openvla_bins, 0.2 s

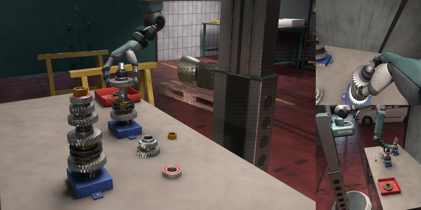R -119 -84 1008, 3 99 -11, -100 2 -2, 71, tips 15 4 124, 20 90 125, 4 90 125. Base. Camera 1201, -2 -95 -31

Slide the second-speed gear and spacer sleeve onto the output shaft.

129 147 135 129 128 128 150 128 128 128 128 128 128 128 128 128 128 128 128
